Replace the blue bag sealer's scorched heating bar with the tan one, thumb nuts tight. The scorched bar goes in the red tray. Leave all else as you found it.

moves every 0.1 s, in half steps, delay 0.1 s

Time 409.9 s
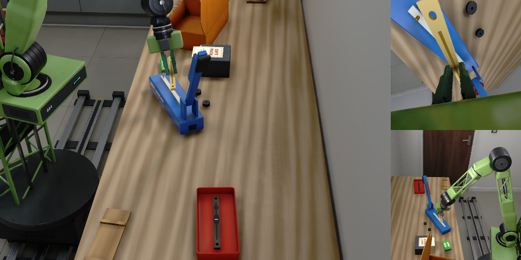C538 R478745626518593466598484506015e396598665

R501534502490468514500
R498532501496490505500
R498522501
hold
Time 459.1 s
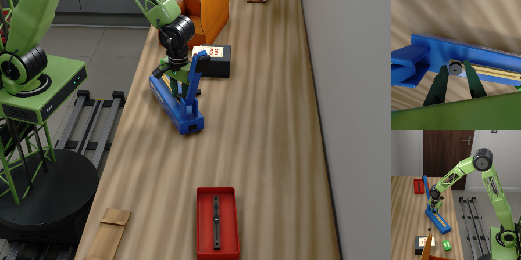C538 R484758611501600500419500558035e413609644

R500500500500418500500
R500500500500420500500
R500500500500420500500
R500500500500420500500
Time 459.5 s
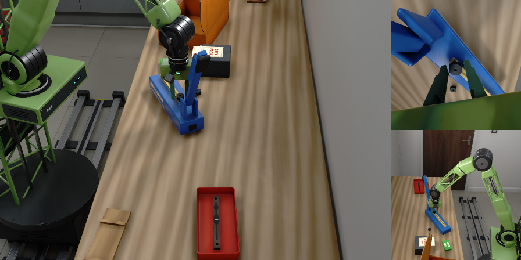C538 R484758611501600500400501500035e413609644

R500500500498418501500
R500500500498418501500
R500500500500420500500
R499500498500420500500
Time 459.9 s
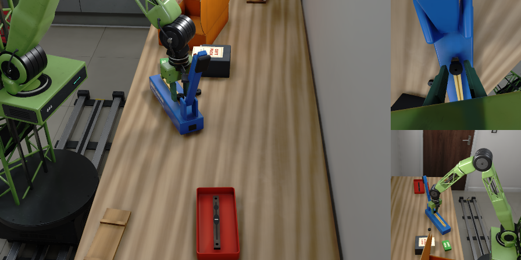C538 R484758612500600500418500442035e414609644

R500500500500418500500
R500500500500418500500
R500500500500420500500
R500500500500420500500
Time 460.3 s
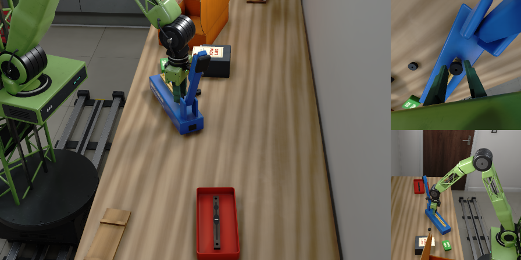C538 R484758611500600500460500408035e414609644

R500500500500418500500
R500500500500418500500
R500500500500420500500
R500500500500420500500
